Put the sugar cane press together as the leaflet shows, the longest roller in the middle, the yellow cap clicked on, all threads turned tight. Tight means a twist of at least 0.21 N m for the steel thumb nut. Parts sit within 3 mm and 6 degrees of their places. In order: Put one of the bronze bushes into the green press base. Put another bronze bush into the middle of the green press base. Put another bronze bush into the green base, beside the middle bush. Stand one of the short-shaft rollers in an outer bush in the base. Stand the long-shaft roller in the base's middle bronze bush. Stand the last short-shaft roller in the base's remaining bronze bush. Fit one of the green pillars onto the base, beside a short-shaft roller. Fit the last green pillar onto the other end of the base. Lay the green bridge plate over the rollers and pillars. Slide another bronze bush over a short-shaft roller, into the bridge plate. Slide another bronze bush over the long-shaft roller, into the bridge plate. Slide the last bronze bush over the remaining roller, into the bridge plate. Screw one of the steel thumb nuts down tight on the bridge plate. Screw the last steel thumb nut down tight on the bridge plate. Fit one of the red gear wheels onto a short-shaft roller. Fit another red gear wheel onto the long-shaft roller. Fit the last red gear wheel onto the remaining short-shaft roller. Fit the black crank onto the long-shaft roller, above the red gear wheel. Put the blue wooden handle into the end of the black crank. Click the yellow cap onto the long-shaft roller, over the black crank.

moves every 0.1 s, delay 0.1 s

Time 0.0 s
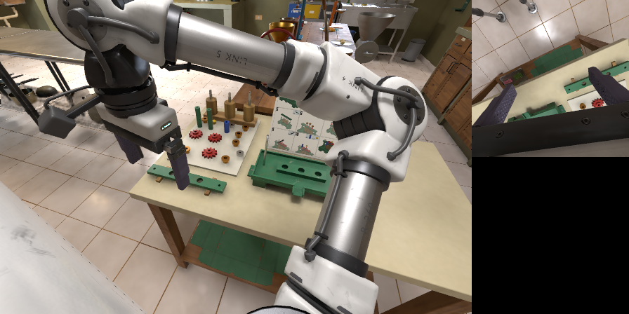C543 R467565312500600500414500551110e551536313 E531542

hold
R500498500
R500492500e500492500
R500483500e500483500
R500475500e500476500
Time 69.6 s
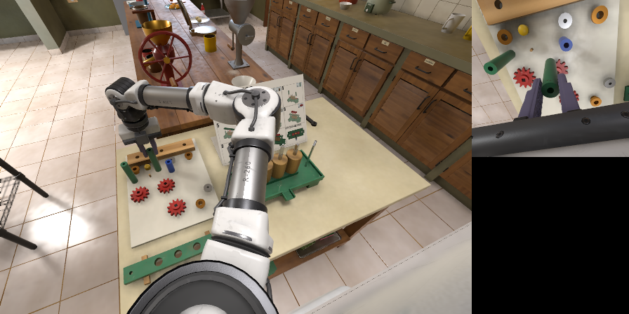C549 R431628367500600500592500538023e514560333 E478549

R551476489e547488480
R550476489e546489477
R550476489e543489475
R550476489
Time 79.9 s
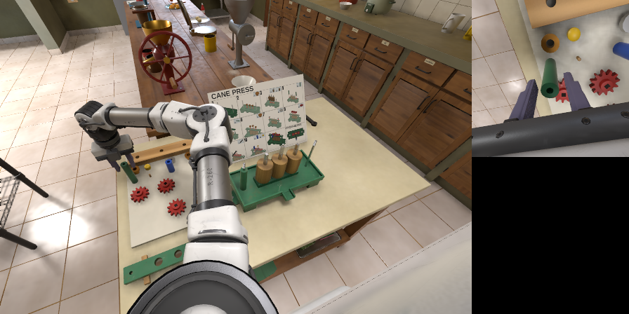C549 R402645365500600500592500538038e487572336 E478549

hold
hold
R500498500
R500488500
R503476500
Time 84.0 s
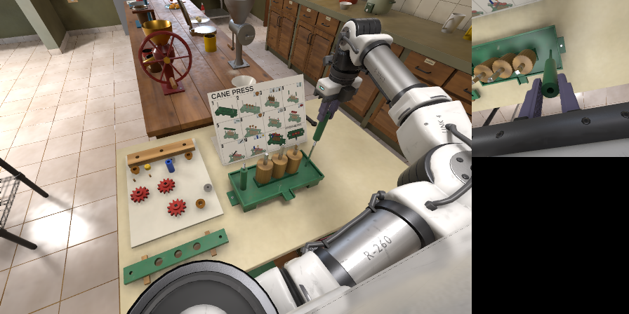C549 R571599376500600500592500538023e572555287 E478549

hold
R500501499
R500503498
R501505498
R500505499
R500505500
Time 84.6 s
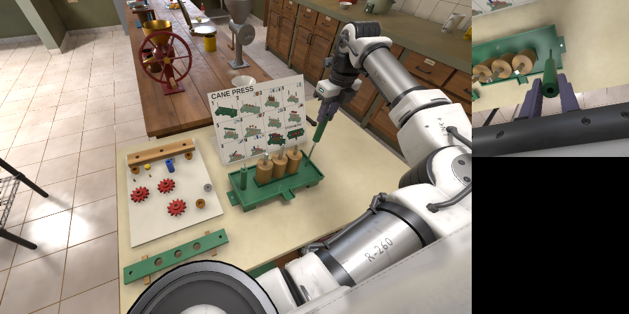C549 R571600375500600500592500538023e573555286 E478549

R500505500
R500505500
R500505500
R500505500
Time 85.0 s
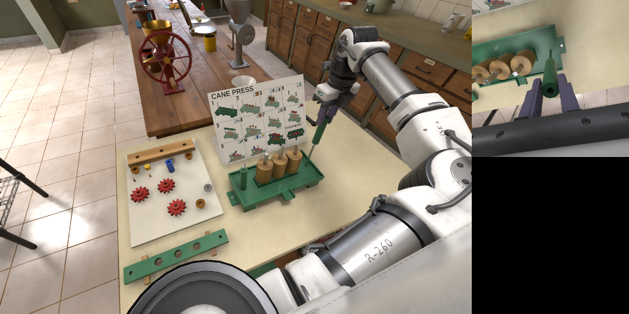C549 R571602375500600500592500538023e573557286 E478549

R500505500
R500505500
R500505499
R500505499
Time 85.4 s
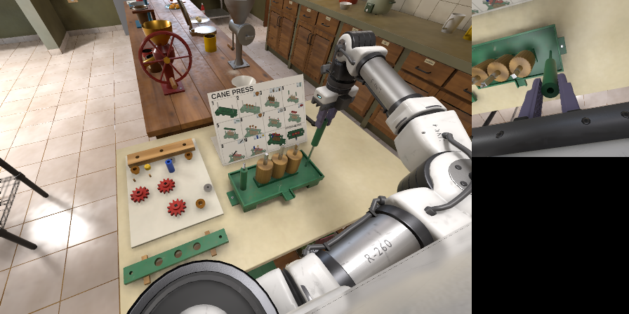C549 R571605375500600500592500538023e574558286 E478549

R500505500
R500505500
R500504500
hold
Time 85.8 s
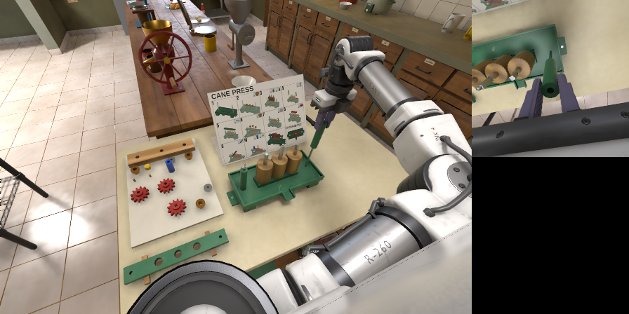C549 R571607375500600500592500538023e574559286 E478549

hold
R500500500
R500507500
R500517500
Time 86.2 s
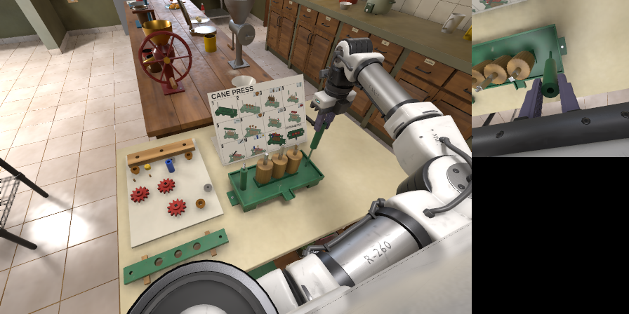C549 R571608375500600500592500538023e574559286 E478549

R500526500
R500532500
R500535500
R501535500
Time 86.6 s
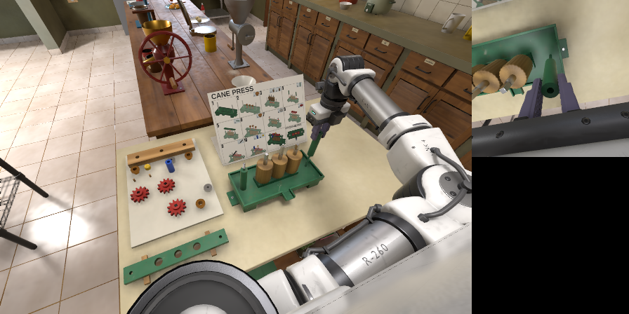C549 R571620375500600500592500538023e575564285 E478549

R500532500e502521498
R500528500e501517500
R500521500e502513501
R500513500e500506500
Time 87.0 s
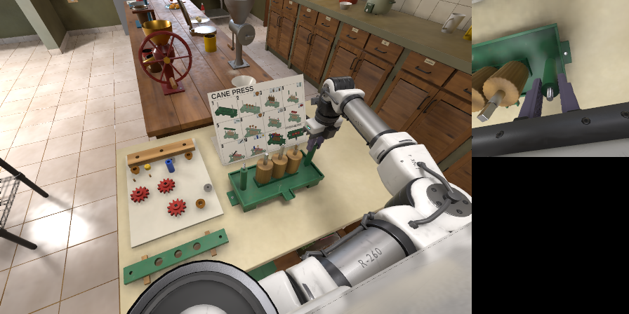C549 R571633375500600500592500538023e576572285 E478549

R500506500
hold
hold
R500500500500500500536
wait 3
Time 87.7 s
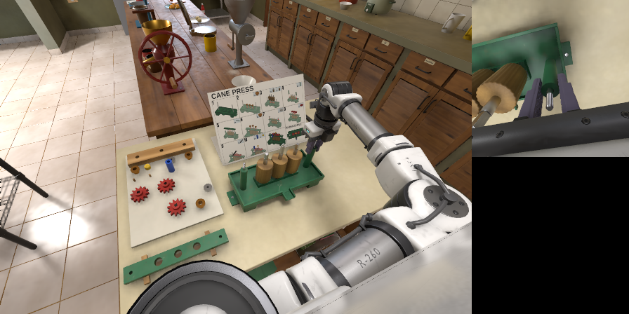C549 R571635375500600500592500538023e576573285 E478549

hold
hold
hold
hold
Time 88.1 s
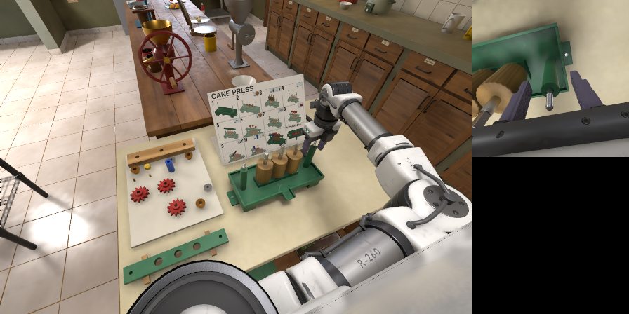C549 R571635375500600500592500538059e576573285 E478549

R500498500
R500488500
R500475500
R499460500501499500500
R497451497500497500500
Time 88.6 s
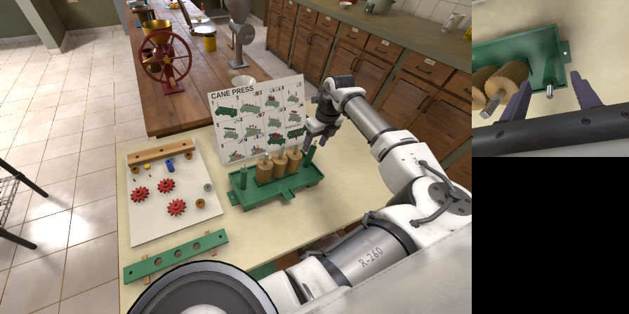C549 R571628375500600500592500538059e576571285 E478549

R485452490500492500500
R472461481500488500500
R460475474500486500500
R455486470499486500500
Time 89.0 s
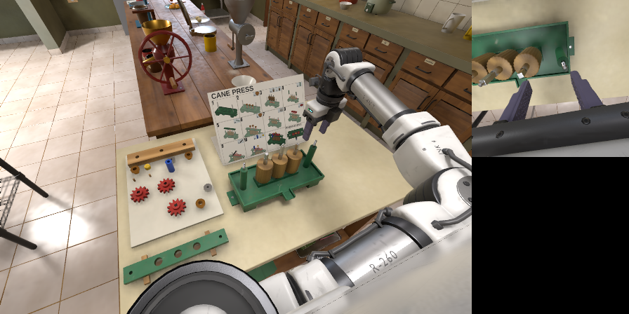C549 R563610370500600501587500549059e576561282 E478549

R452495468499486500500
R451499468499486500500
R451501468499486500500
R450502468499486500500e503503494
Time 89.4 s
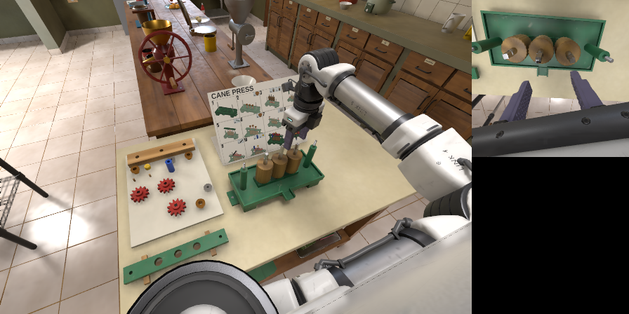C549 R544608358500600501576499565059e578559275 E478549

R450505468500486501500
R451507468500486501500
R452511468499486501500
R452514469499486500500
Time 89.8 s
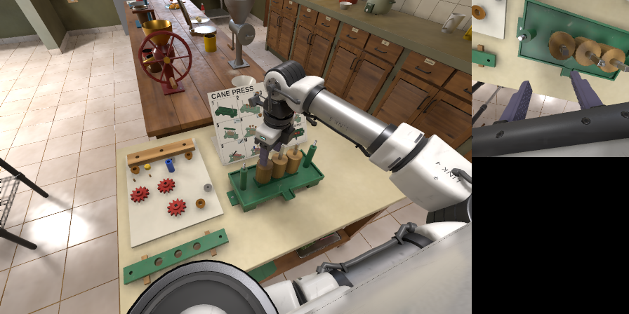C549 R524609345500600501561499579059e579560274 E478549

R452518470499486500500
R453520470500486500500
R455522470500486501500
R456523471500486501500
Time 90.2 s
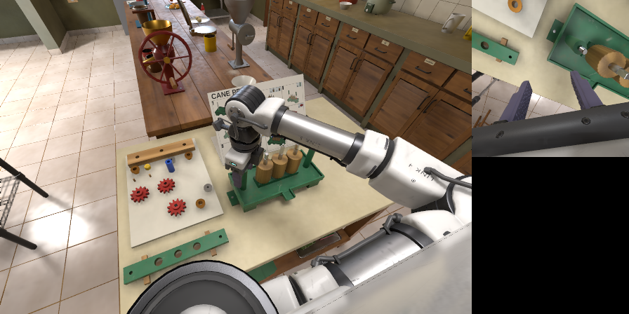C549 R504617333501600501544499590059e577561279 E478549

R456524471499486500500
R455524473499486500500e484511535
R454524475500486500500e479513540
R453524478500486501500
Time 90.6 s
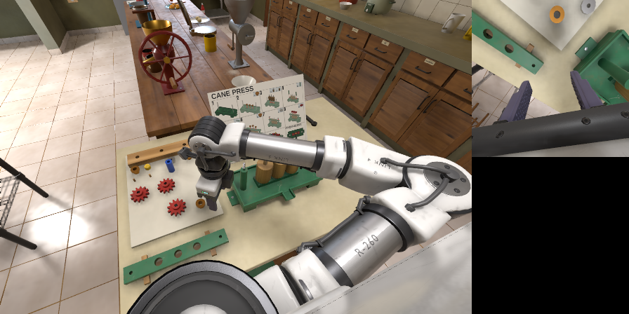C549 R486626321500600500526500597059e572565290 E478549

R451523480500486501500
R450523482500486500500
R451523480500486500500
R453522476500486500500
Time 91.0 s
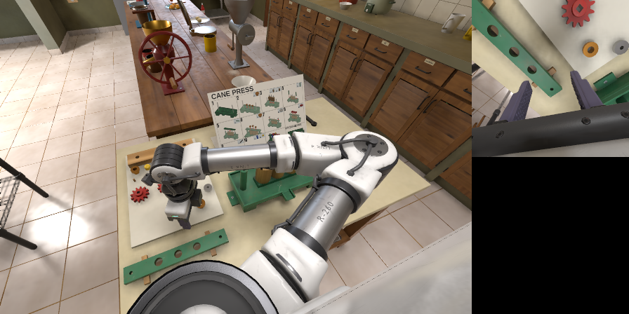C549 R466636313500600501505499600059e558569310 E478549

R455522471500486501500
R457522468500486501500
R461522465500486500500e445521529
R464523463500486500500
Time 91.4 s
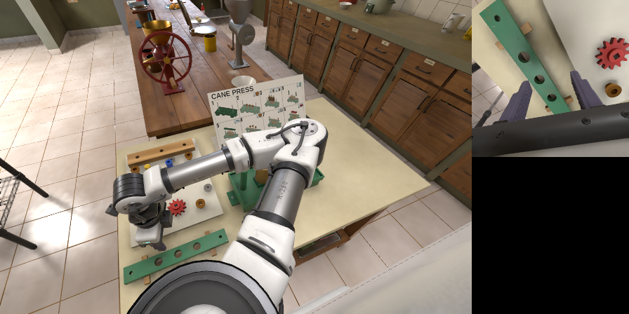C549 R448645301500600501486499599059e536574326 E478549

R464523465500486500500
R464523470500487501500
R470521478500490501500
R478517485500493500500
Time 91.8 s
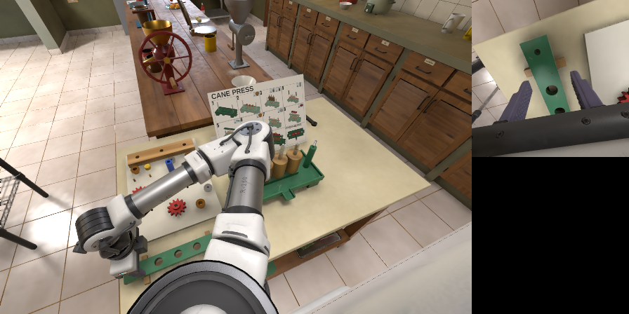C549 R433655287500600501467499594059e512583334 E478549

R488509493500496500500
hold
R500500500
hold
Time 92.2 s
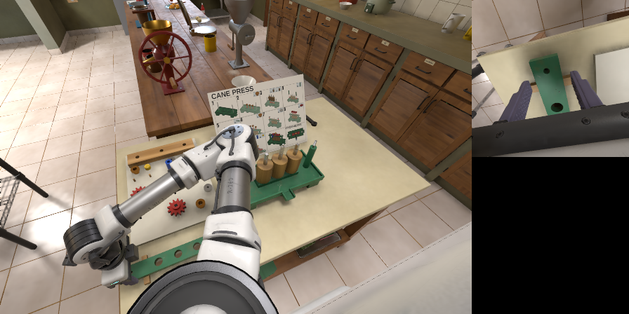C549 R429658285500600501462499593059e502586335 E478549

hold
B500495500
B500487500
B500478500
B500470500
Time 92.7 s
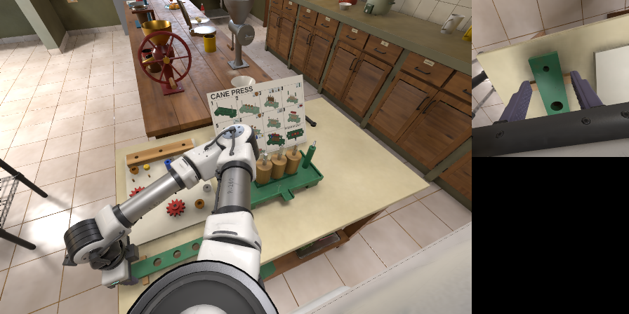C549 R429658285500600501463499593059e503586336 E478549

B500465501
B500462501
B500461501
B500463500
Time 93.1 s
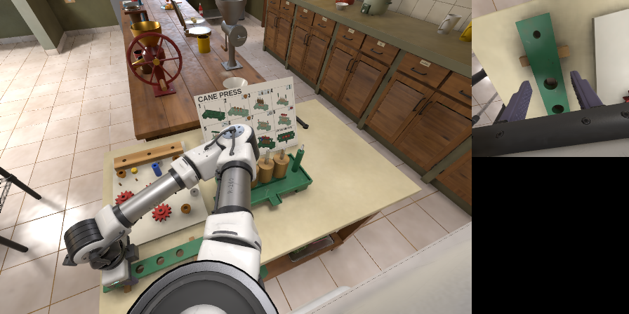C549 R429658285500600501463499593059e503586335 E478549

B500468500
B500475500
B500483501
hold
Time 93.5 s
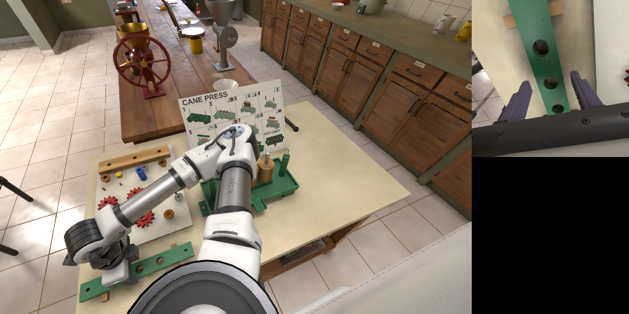C549 R429658285500600501463499593059e502586335 E478549

hold
hold
R500508499 B500499500
R500515499499499500500
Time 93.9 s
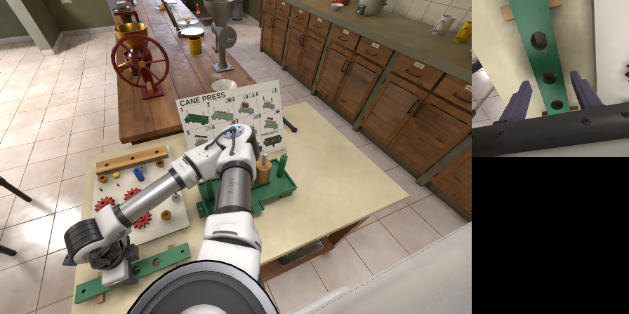C549 R429658285500600501463499593059e503586335 E478549

R500517499
R500514500
R500508500
hold
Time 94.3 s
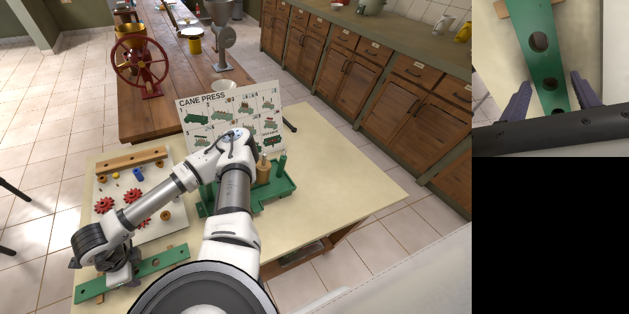C549 R429664284500600500462500592059e502589335 E478549

hold
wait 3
R500500500500500500460
R500500500500500500460
R500500500500500500460
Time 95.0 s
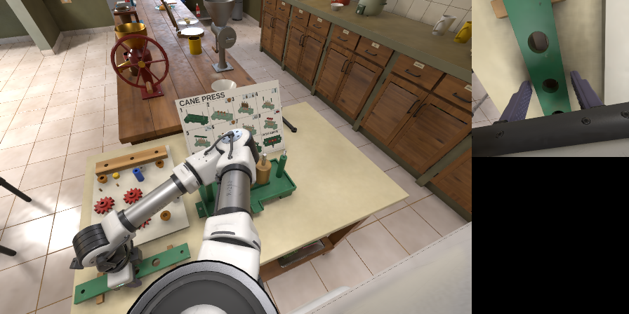C549 R429665284500600500462500592059e502589335 E478549

hold
R500500500500500500460
R500500500500500500490
R501495501500500500490
R504485504500500500490
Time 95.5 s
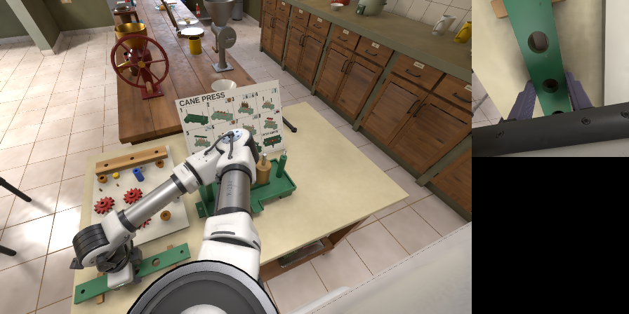C549 R429665284500600500462500592043e502589335 E478549

R512472510
R523463518
R531457525
R533458529e554470488
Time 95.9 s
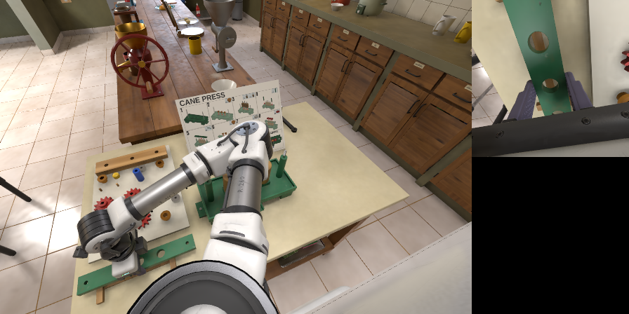C549 R436655290500600500461500592043e510583335 E478549

R532460531
R532463532
R534462531
R536463528
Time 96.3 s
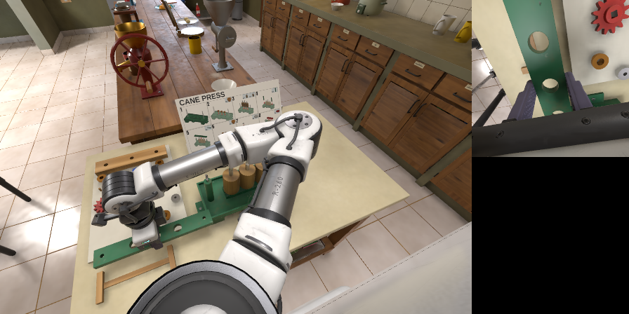C549 R449639302500600500461500592043e533571328 E478549

R538463526
R538463525
R537463526
R537463528
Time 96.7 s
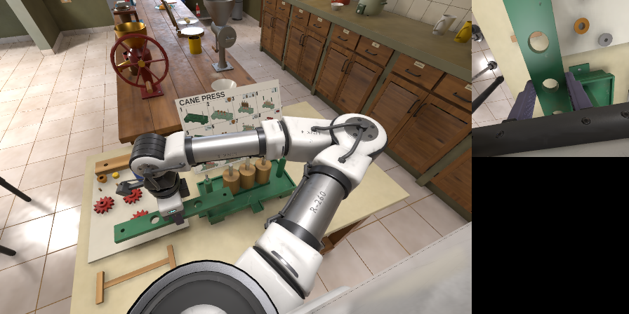C549 R464625313500600500461500592043e553563314 E478549

R537465530500501499500
R538468531
R539473533
R541477534
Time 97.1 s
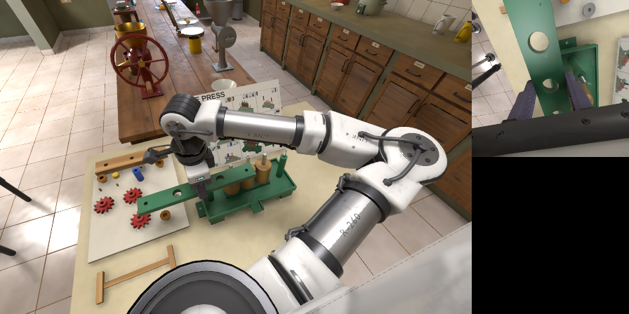C549 R480612325500600499461501592043e565559301 E478549

R542482536
R543487536
R543493536501501500500
R543496535
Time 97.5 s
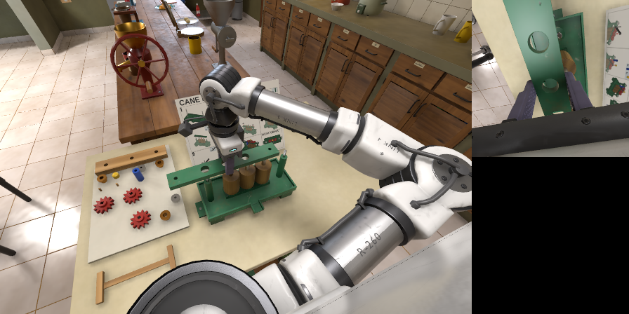C549 R497607339500600499461501592043e571560291 E478549

R536500529
R525504521
R514505512
hold
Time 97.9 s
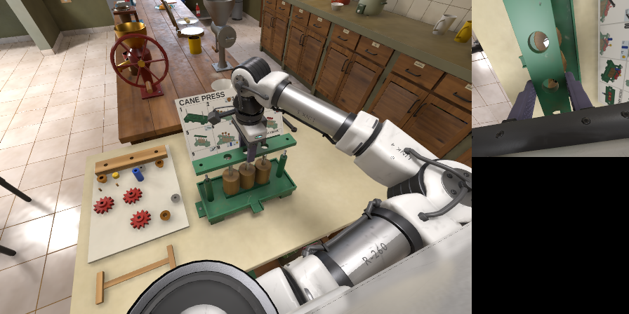C549 R510609349500600500462500592043e574563287 E478549

hold
R499496500
hold
hold
R500503501
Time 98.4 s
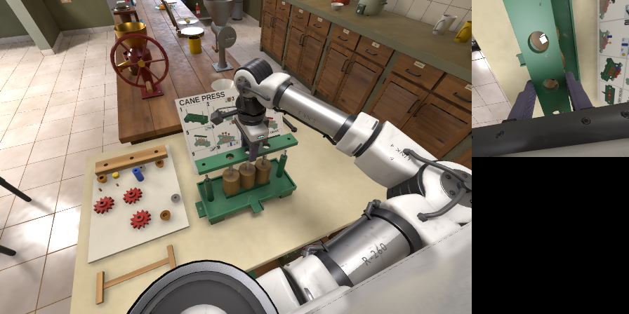C549 R511610350500600500462500593043e574564287 E478549

R500509501
R500514501
R500514501
R501511501
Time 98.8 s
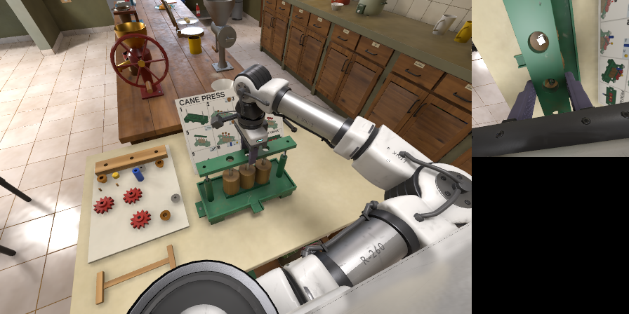C549 R511614351500600500462500593043e574566287 E478549

R500506501
hold
R500497500
hold
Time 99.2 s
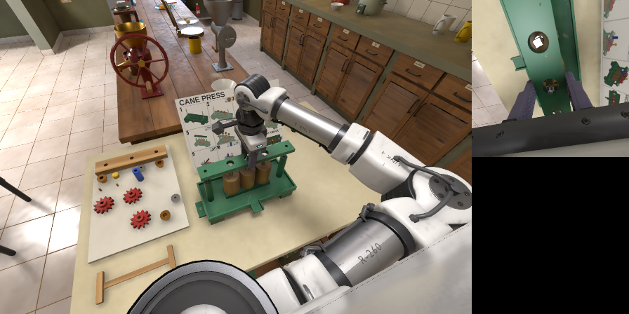C549 R511619351500600500462500593043e574568288 E478549

hold
hold
hold
R500495499
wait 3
R500497499
R500499498
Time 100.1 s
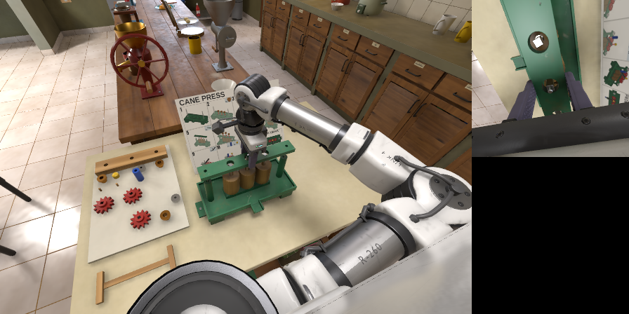C549 R511619351500600500462500593043e574568288 E478549

R500500498
R500501499
R500502500
R500503499
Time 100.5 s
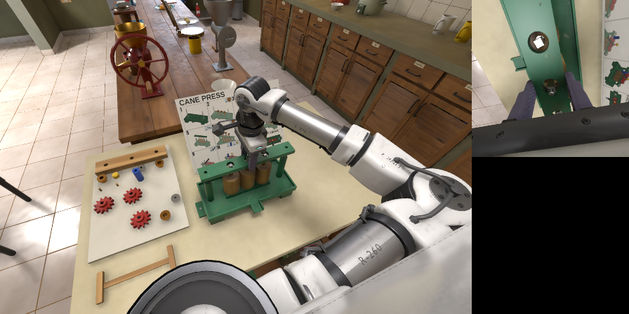C549 R511620351500600500462500593043e574569287 E478549

R500502499
R500502499
R500502500
R500502500
